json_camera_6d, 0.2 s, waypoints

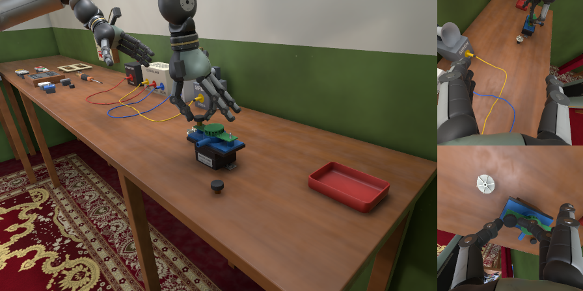R -48 -73 674, 14 89 43, 95 0 -32, 24, tips 0 -22 145, 23 89 140, 0 20 147, -23 85 143. L -276 -268 899, 66 72 -20, -56 31 -77, 126, tips 0 76 145, 23 -74 147, 0 -74 147, -23 -74 147. Base. Camera 335, -5 -90 -44
{"right": {"position": [-0.048, -0.073, 0.674], "rotation": [0.282, -0.449, 0.848, 0.948, -0.002, -0.317], "gripper": 0.024, "thumb": [0.000, -0.022, 0.145], "index": [0.023, 0.089, 0.140], "middle": [0.000, 0.020, 0.147], "ring": [-0.023, 0.085, 0.143]}, "left": {"position": [-0.276, -0.268, 0.899], "rotation": [0.497, -0.618, -0.609, -0.562, 0.305, -0.769], "gripper": 0.126, "thumb": [0.000, 0.076, 0.145], "index": [0.023, -0.074, 0.147], "middle": [0.000, -0.074, 0.147], "ring": [-0.023, -0.074, 0.147]}, "base": [0.000, 0.000, 0.000]}

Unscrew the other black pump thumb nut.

{"right": {"position": [-0.048, -0.075, 0.675], "rotation": [0.664, -0.369, 0.651, 0.738, 0.178, -0.651], "gripper": 0.033, "thumb": [0.000, -0.025, 0.145], "index": [0.023, 0.091, 0.138], "middle": [0.000, 0.025, 0.147], "ring": [-0.023, 0.088, 0.141]}, "left": {"position": [-0.276, -0.268, 0.899], "rotation": [0.498, -0.617, -0.609, -0.562, 0.306, -0.769], "gripper": 0.126, "thumb": [0.000, 0.076, 0.145], "index": [0.023, -0.074, 0.147], "middle": [0.000, -0.074, 0.147], "ring": [-0.023, -0.074, 0.147]}, "base": [0.000, 0.000, 0.000]}
